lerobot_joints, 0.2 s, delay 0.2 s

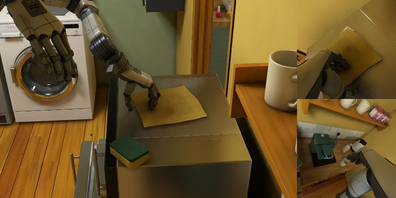R joints 110 13 -83 100 -106 96 -95, 436 43 327, 0 0 -100, 100 0 0, 96, tips 15 -12 123, 21 106 124, 4 106 125, -13 107 122, -28 104 102. L joints -27 68 -1 120 20 -71 90, 340 393 18, 1 -4 -100, -64 -77 2, 48, tips 15 -16 125, 21 -79 126, 4 -79 125, -12 -79 122, -27 -81 109. Torso joints 926. Camera 1088 -380 700, -58 63 -52, 74 67 -2
{"right_j1.pos": 110.2, "right_j2.pos": 13.4, "right_j3.pos": -82.8, "right_j4.pos": 99.8, "right_j5.pos": -105.6, "right_j6.pos": 95.8, "right_j7.pos": -95.3, "right_grip.pos": 100, "right_thumb_x.pos": 14.9, "right_thumb_y.pos": -12.0, "right_thumb_z.pos": 123.1, "right_index_x.pos": 21.1, "right_index_y.pos": 105.6, "right_index_z.pos": 124.2, "right_middle_x.pos": 3.9, "right_middle_y.pos": 106.3, "right_middle_z.pos": 125.3, "right_ring_x.pos": -12.6, "right_ring_y.pos": 106.7, "right_ring_z.pos": 121.6, "right_little_x.pos": -28.2, "right_little_y.pos": 104.3, "right_little_z.pos": 102.2, "left_j1.pos": -26.7, "left_j2.pos": 67.7, "left_j3.pos": -0.8, "left_j4.pos": 120.0, "left_j5.pos": 20.3, "left_j6.pos": -71.2, "left_j7.pos": 90.2, "left_grip.pos": 50, "left_thumb_x.pos": 15.1, "left_thumb_y.pos": -15.6, "left_thumb_z.pos": 124.5, "left_index_x.pos": 20.8, "left_index_y.pos": -79.4, "left_index_z.pos": 125.8, "left_middle_x.pos": 4.1, "left_middle_y.pos": -78.6, "left_middle_z.pos": 124.9, "left_ring_x.pos": -12.4, "left_ring_y.pos": -78.9, "left_ring_z.pos": 121.7, "left_little_x.pos": -27.3, "left_little_y.pos": -81.2, "left_little_z.pos": 109.0, "t1.pos": 925.5}

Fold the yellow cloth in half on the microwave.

{"right_j1.pos": 110.2, "right_j2.pos": 13.3, "right_j3.pos": -82.8, "right_j4.pos": 99.7, "right_j5.pos": -105.6, "right_j6.pos": 95.8, "right_j7.pos": -95.3, "right_grip.pos": 100, "right_thumb_x.pos": 14.9, "right_thumb_y.pos": -12.0, "right_thumb_z.pos": 123.1, "right_index_x.pos": 21.1, "right_index_y.pos": 105.6, "right_index_z.pos": 124.3, "right_middle_x.pos": 3.9, "right_middle_y.pos": 106.3, "right_middle_z.pos": 125.3, "right_ring_x.pos": -12.6, "right_ring_y.pos": 106.7, "right_ring_z.pos": 121.6, "right_little_x.pos": -28.2, "right_little_y.pos": 104.3, "right_little_z.pos": 102.2, "left_j1.pos": -37.1, "left_j2.pos": 67.5, "left_j3.pos": 1.3, "left_j4.pos": 129.5, "left_j5.pos": 14.2, "left_j6.pos": -68.2, "left_j7.pos": 89.6, "left_grip.pos": 50, "left_thumb_x.pos": 15.2, "left_thumb_y.pos": -15.5, "left_thumb_z.pos": 124.5, "left_index_x.pos": 21.7, "left_index_y.pos": -77.9, "left_index_z.pos": 125.1, "left_middle_x.pos": 4.1, "left_middle_y.pos": -77.6, "left_middle_z.pos": 124.9, "left_ring_x.pos": -12.5, "left_ring_y.pos": -78.7, "left_ring_z.pos": 121.6, "left_little_x.pos": -27.3, "left_little_y.pos": -81.9, "left_little_z.pos": 108.8, "t1.pos": 925.2}
